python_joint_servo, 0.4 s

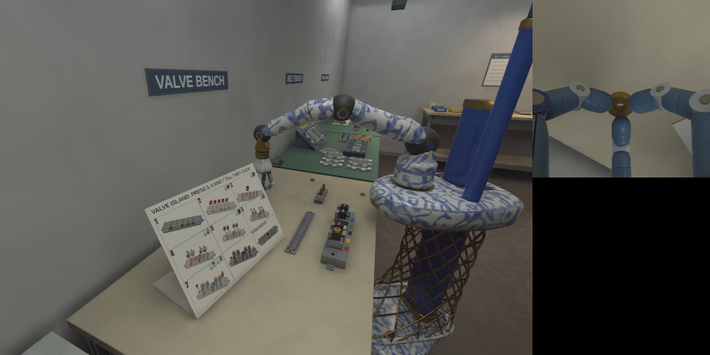R joints 5 63 -23 59 23 62 -102, 649 -171 89, 1 0 -100, 26 96 0, 19, tips 0 -18 132, 14 8 132, -15 9 132. Torso joints 595. Base. Camera 758 841 565, -12 -92 -38, -99 12 1
arm.servo_j([0.092, 1.097, -0.407, 1.022, 0.409, 1.088, -1.787])
arm.gripper.move(0.019)
arm.move_thumb(0.000, -0.018, 0.132)
arm.move_index(0.014, 0.008, 0.132)
arm.move_middle(-0.015, 0.009, 0.132)
torso.move(0.595)
base.move(0.000, 0.000, 0.000)

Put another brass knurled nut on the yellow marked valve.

arm.servo_j([-0.055, 0.787, -0.342, 1.469, 0.296, 0.935, -2.249])
arm.gripper.move(0.004)
arm.move_thumb(0.000, -0.015, 0.130)
arm.move_index(0.009, 0.005, 0.129)
arm.move_middle(-0.009, 0.005, 0.129)
torso.move(0.594)
